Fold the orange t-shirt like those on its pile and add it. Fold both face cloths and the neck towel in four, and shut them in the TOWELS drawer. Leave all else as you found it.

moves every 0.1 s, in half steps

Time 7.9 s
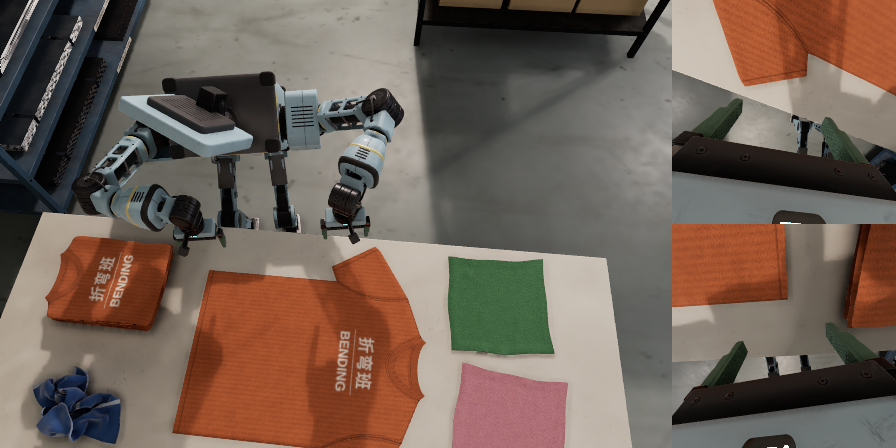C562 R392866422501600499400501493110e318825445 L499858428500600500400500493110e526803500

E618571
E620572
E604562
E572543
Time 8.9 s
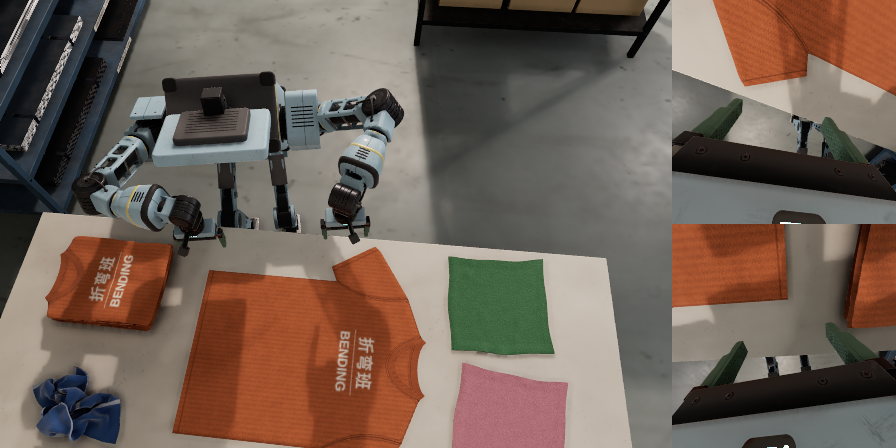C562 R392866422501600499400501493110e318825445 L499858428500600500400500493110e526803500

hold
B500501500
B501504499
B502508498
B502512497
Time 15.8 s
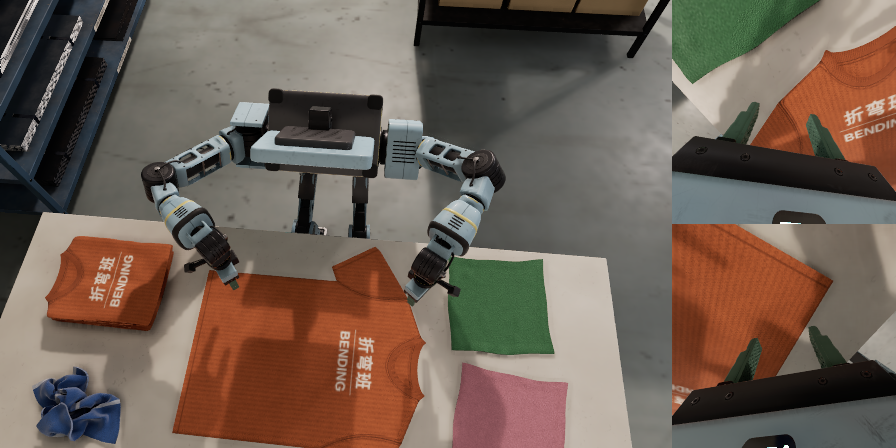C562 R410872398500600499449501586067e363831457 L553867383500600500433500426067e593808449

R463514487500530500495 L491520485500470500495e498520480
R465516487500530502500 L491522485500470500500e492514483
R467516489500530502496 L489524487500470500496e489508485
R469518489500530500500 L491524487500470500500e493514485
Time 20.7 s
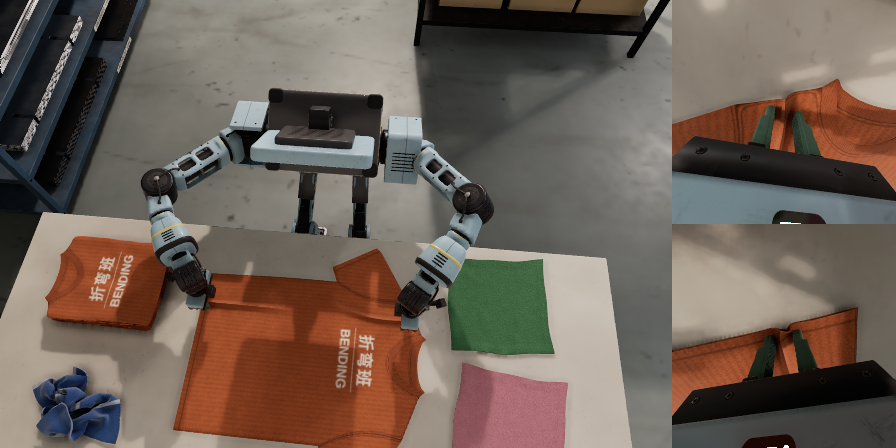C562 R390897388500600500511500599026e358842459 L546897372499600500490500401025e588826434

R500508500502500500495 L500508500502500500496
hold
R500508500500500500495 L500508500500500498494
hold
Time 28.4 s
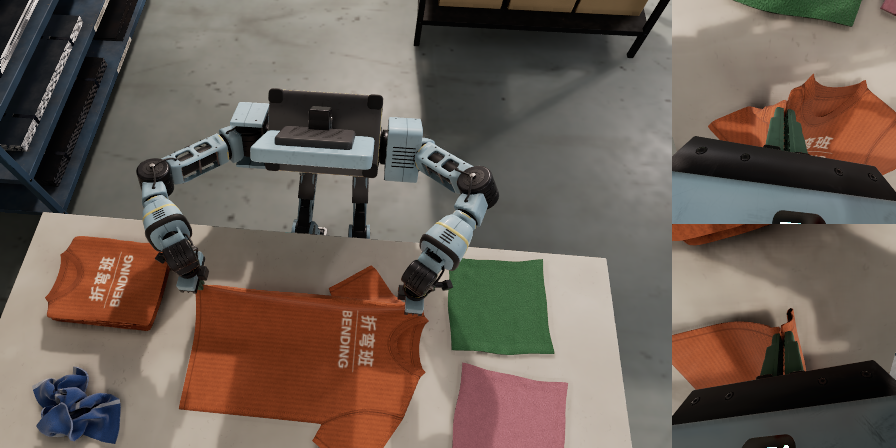C562 R390871392500600496510504599004e358833462 L547871376499600496490496401003e590815441

R500444524492500501500 L504442524492500501500
R502444526494500501500 L504442526494500501500
R503444528494500501500 L503444528494500501500
R503444530494500503500 L503444528492500501500e518486526
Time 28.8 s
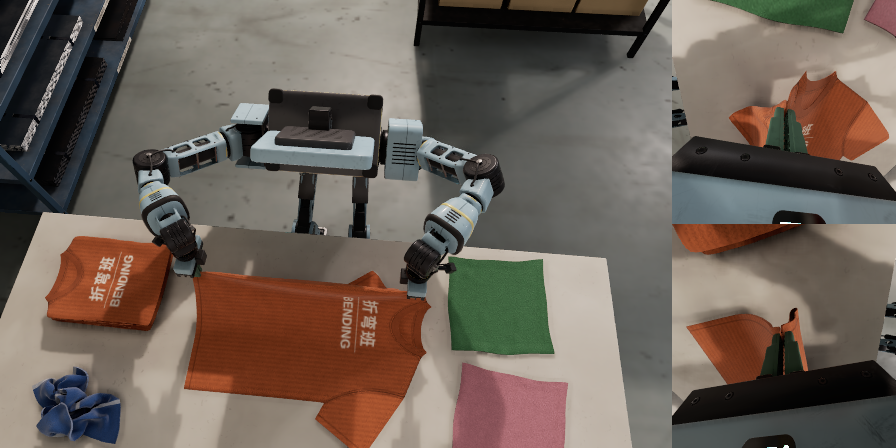C562 R390859398499600491510509599004e356828467 L547858382499600491490491401003e594810447

R503444530492500503500 L503444530492500501500
R503444528492500501500 L505446528494500501500
R501446528494500501500 L504444526494498501500
R502446526492500501500 L502444526490500499500
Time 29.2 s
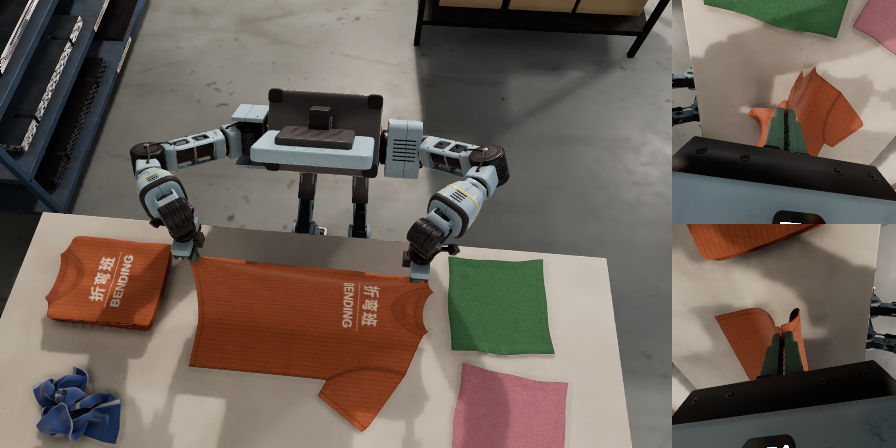C562 R391846404498599485510515598004e354825472 L548846388498599485490485402003e597807453

R502444524488500501500 L502442526488500499500
R502442524488500501500 L504442524488500501500
R502442524488500501500e498478522 L502442524488500501500
R502444524488500503500e498476524 L502444522486500501500
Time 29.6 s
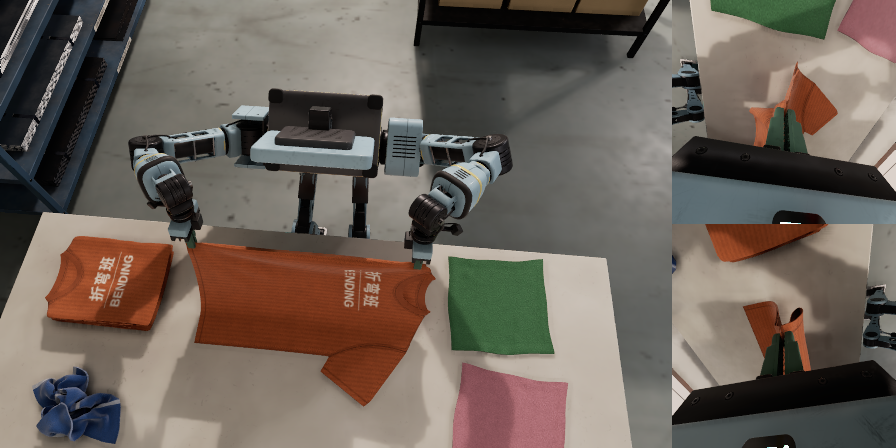C562 R392834410498597476510524596004e353821476 L548834393497597476490476403003e599803460

R502446524488500503500e497490514 L502444524486500501500
R502448522488500501500e498498504 L504448522488500501500
R500458518490500501500 L504456518490500501500
R499468512492500501500 L501468512494500501500
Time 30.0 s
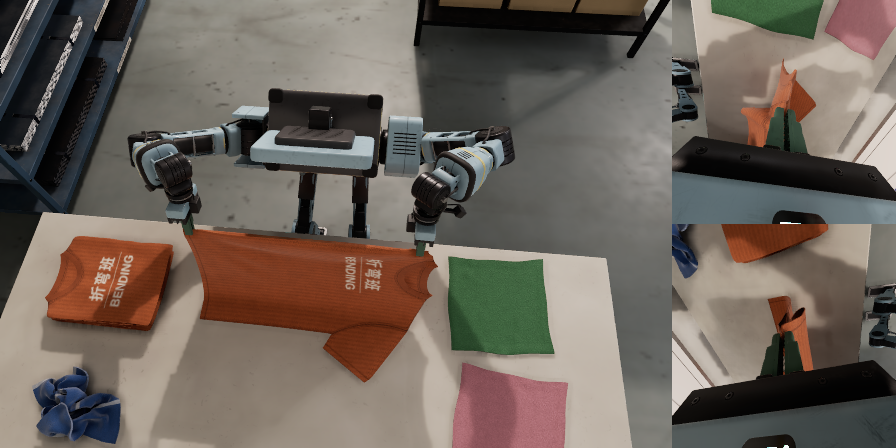C562 R392824414497595468510532594004e353819478 L549824398496595468490468406003e601801466

R501476510 L501478510496500500500
R500488504498500500500 L501488506
L500496502498500500500
hold
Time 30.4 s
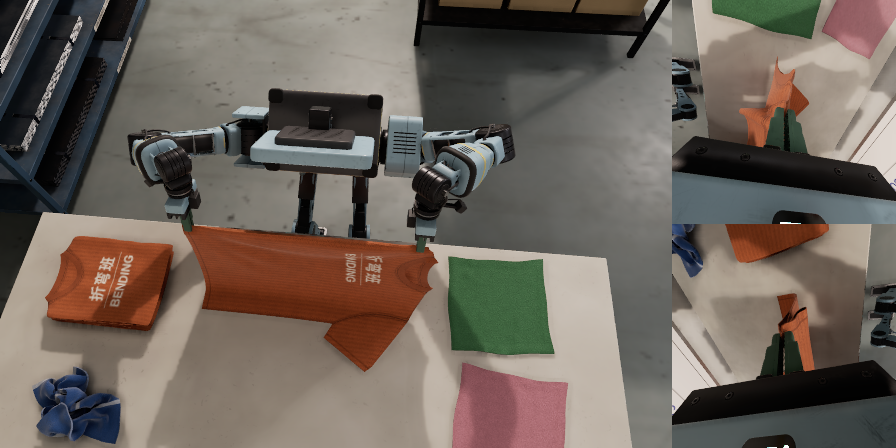C562 R392822415497594466510534594004e353818479 L549821399496594467490466406003e601800467

hold
hold
R500496502 L502496500
R500488502e501498492 L502490500e497484506
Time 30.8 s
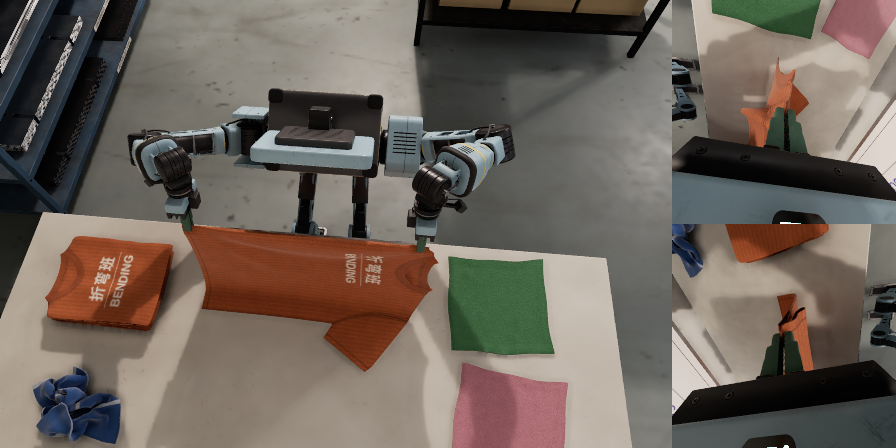C562 R392821415497594466510534594004e353818479 L549821399496594467490466406003e601800467

R500478502e503494488 L500478502e493466515
R498470502e503482492 L500468502e492454519
R500462502498500500500e504470498 L500462500e492448519
R500452500e506460499 L500454500e490444517
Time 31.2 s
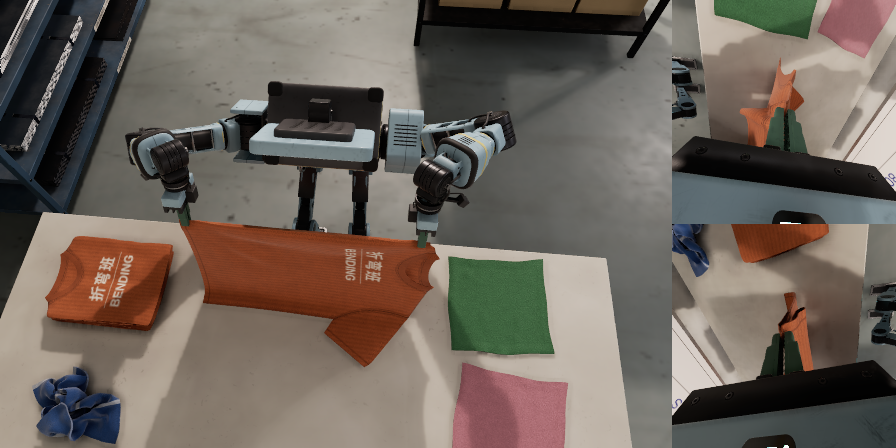C562 R392813416497594466510535593004e354814477 L549813399496594466490466406003e599791470

R500446500e508454499 L500446500498498500500e488442517
R500448500e508452501 L500448502e487444515
R500456500e504458504 L500456502e491450513
R500462500e502462504 L500462500e495456509
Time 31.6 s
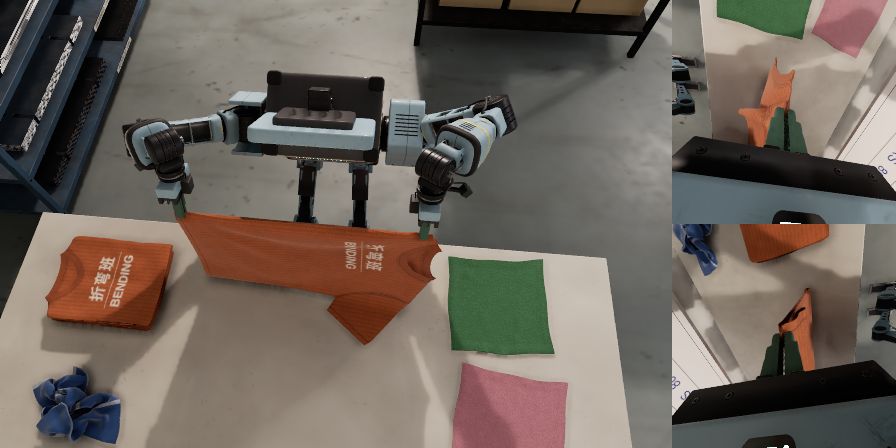C562 R392803416497594466509534593004e355804477 L549803400496594466491466407003e597779474

R500460500e502460504 L500460500e495454509
R500458500e502458504 L502456500e493452511
R500454502498500502500e504458502 L502454500e493450511
R500454502e504458502 L500454500e493450511
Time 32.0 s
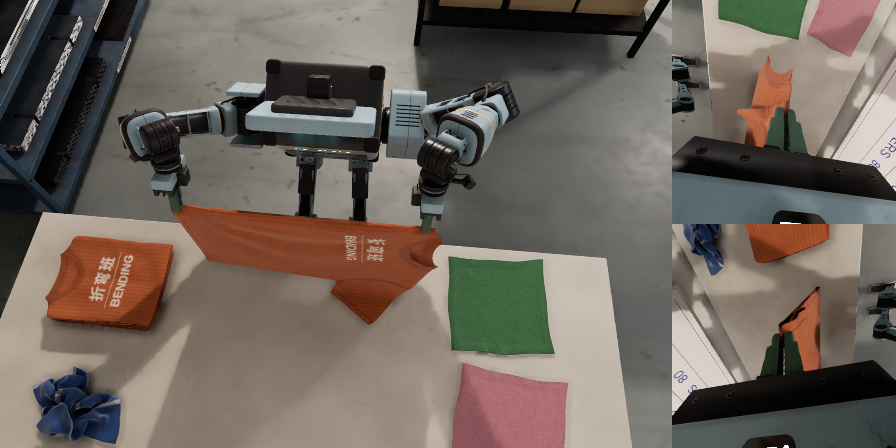C562 R392793416496594465509535593004e356795478 L549793400496594466491466407003e595769476

R500456500e502456504 L500456500e493450511
R498456500e502456504 L500456502498500498500e495450511
R498454502e502456504 L500454502e495448512
R500452502e503456506 L500454502e493448513
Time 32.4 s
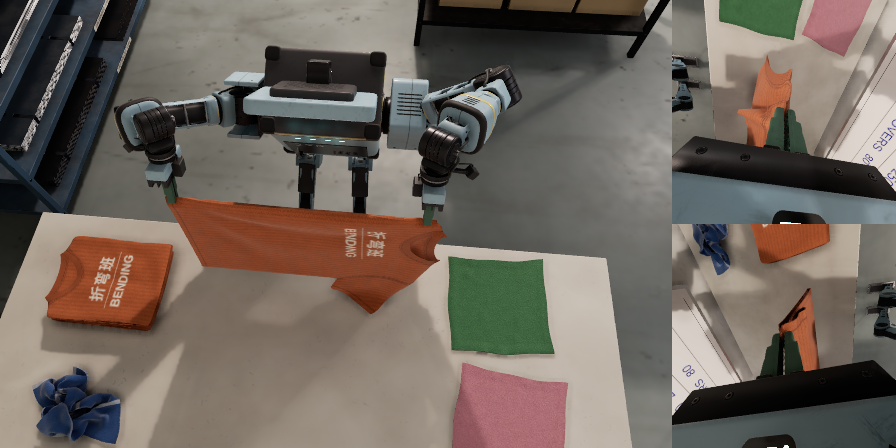C562 R392783416496594465509535593004e357785479 L549783400497594465491465407003e594758478

R500454502e505456506 L500454502e493450513
R500458502e503460506 L500458500e495452511
R500456502498500500500e505460506 L500456500e493448513
R500456502e505458506 L502458502498500500500e493448515
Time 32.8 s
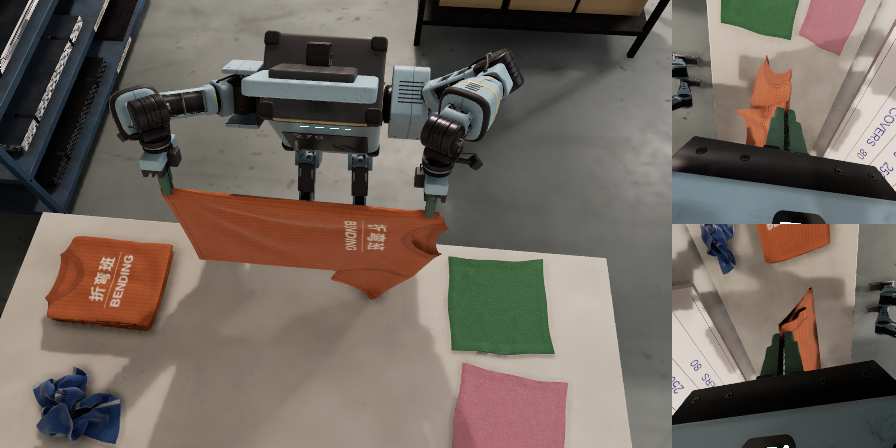C562 R392773417496593464509536593004e358776480 L549773400497594465491465407003e592746480

R500458502e507458507 L500458502e493450515
R500460500e507460507 L500460500e491450511
R500460500e509458507 L500460500e489448511
R498462498e509458511 L500460500e487448513
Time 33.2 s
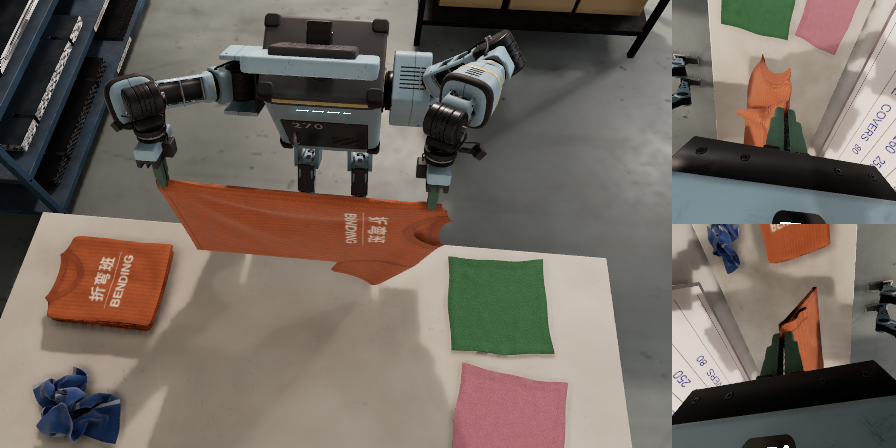C562 R392764417496593464509536593004e359767481 L549764400497593465491464407003e590735483

R498468498e511462511 L500468498500500500500e487452509
R500480496502500500500e511466513 L502480496502500500500e487458507
R499490494 L501492492502500500500e488472503
R499504492502500500500e506498497 L499504490502500500500e489490495
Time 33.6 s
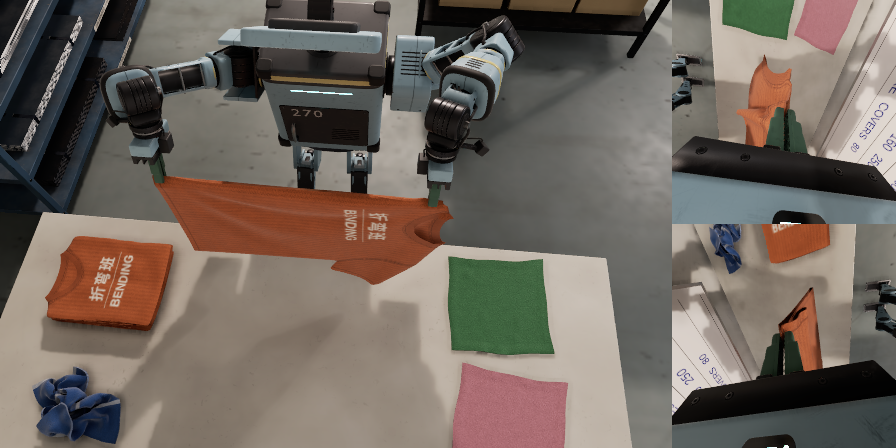C562 R392761416497594466509535593004e362759484 L549761399497594466491466406003e587726484

R499508494502500500500e503510490 L499510494
R500500498
hold
hold
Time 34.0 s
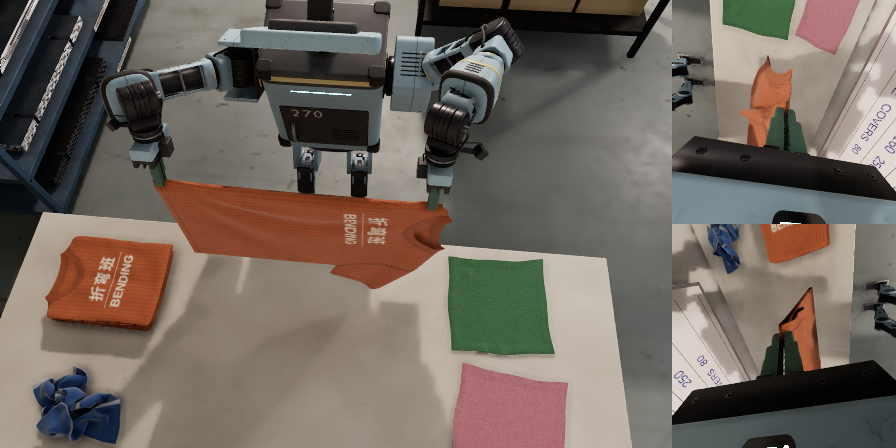C562 R392762415497594466509534594004e362761483 L549762399497594466491466406003e586727483

hold
hold
hold
hold
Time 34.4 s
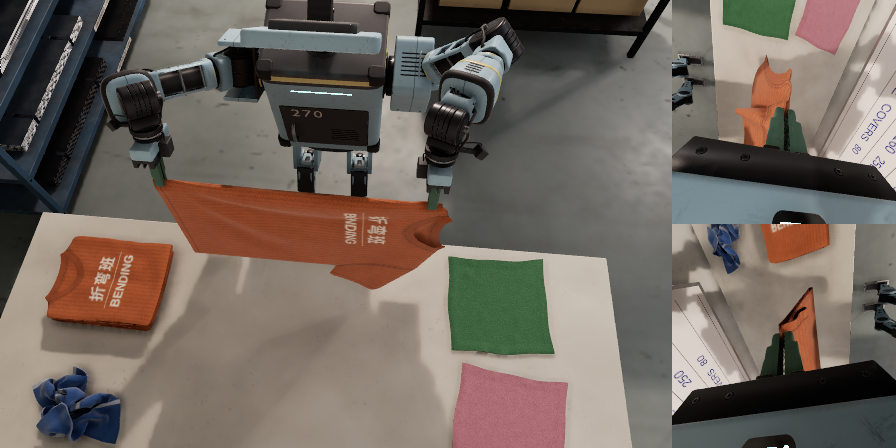C562 R392762415497594466509534594004e362761483 L549762399497594467491466406003e586727483

hold
hold
hold
hold
